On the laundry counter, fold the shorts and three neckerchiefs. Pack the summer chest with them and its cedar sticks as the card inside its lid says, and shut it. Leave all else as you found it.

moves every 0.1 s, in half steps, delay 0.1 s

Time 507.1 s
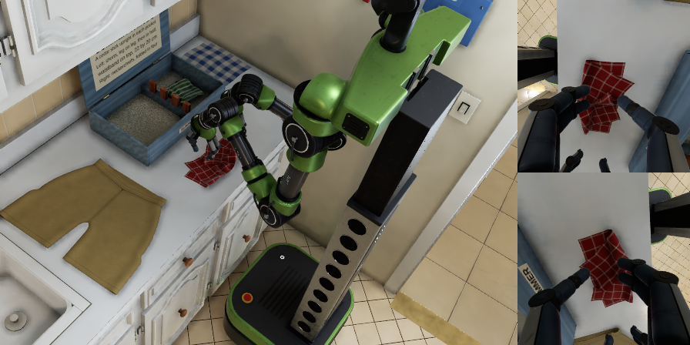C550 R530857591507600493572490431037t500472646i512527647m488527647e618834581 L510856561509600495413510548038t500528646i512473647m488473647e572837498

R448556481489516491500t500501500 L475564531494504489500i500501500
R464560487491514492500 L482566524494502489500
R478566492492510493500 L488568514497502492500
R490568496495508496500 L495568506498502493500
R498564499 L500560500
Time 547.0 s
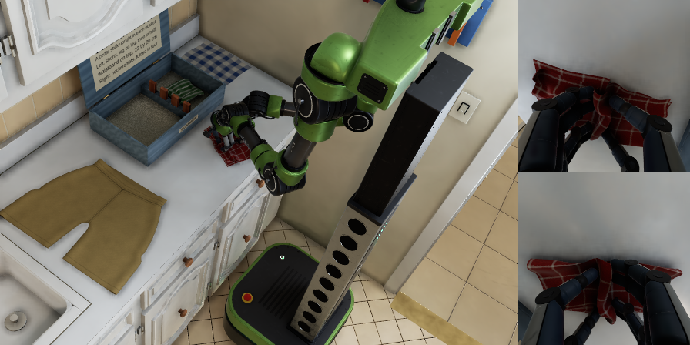C550 R543881607499600496563498422016t500483644i512517645m488518645e638808581 L528880595509599506433502575016t500515643i512481645m488484645e572807503

Rt500501500i500499500m500499500
Rt500503500i500497500m500497500 Lt500498500i500504500
Rt500504499 L500508500t500498500m500502499
R501506498m500497499 Lt500498500i500503500
Rt500503500i500497500m500497500 Lm500502500
R501508498 Li500503500
Rt500502500i500498500m500498500 Lt500499500m500502500
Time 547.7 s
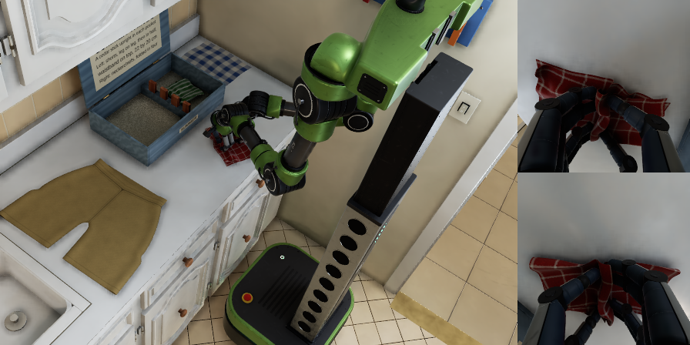C550 R543881607499600496563497422009t500487643i512513645m488514645e638808581 L528880595509599505433502575012t500513643i512482644m488486645e572808503

Rt500502500i500497500m500497500 L501510498t500498500i500503501
Rt500502500
Rt500502500 Li500503501m500501500
Rt500502500i500498500m500498500 L501508498t500498500i500504500m500502500
Rt500502500i500498500
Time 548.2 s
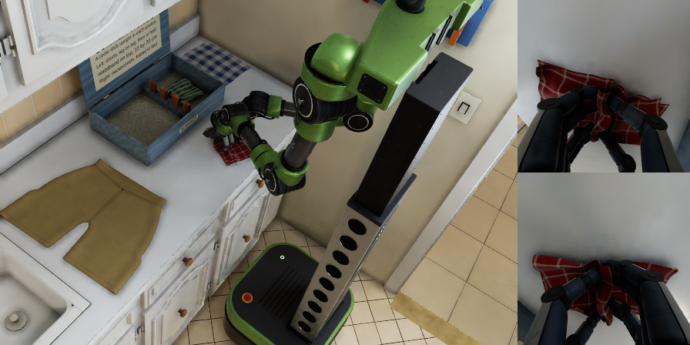C550 R543881606499600496563498422004t500489643i512510645m488511645e638808581 L528880595509599506433502575008t500511643i512485645m488488645e572807503

Rt500503499m500497499 Lm500502500
Ri500498500 Lt500498500m500502500
L501510498i500503501
Li500503500
Lt500498499i500503500m500502499
Li500503500
hold
Lm500501500
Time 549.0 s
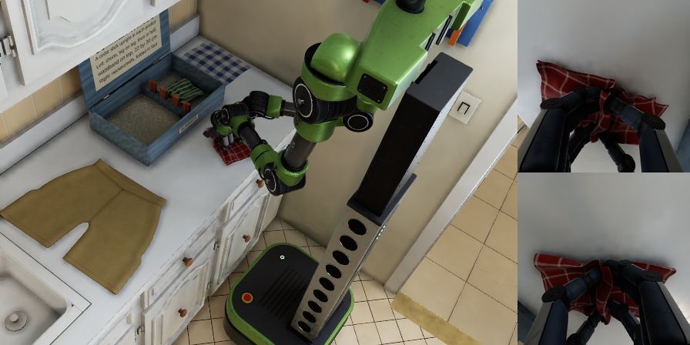C550 R543881606499600496563497422002t500490643i512509645m488511645e638808581 L528881595509599506433502575003t500509643i512488644m488491645e572807503

hold
R502506501t500507497i500495498m500494498 L500508497t500493497i500505499m500505498
Rt500514493i500489495m500488495 Lt500486494i500511497m500510496
R502504501t500516491i500487494m500486494 L500506497t500484492i500513496m500512495
R503500500t500515492i500488495 L501502498i500512496m500512495
R503496500 L503498497t500486493m500512495
R503488500t500514493 L503490497i500511496m500512495
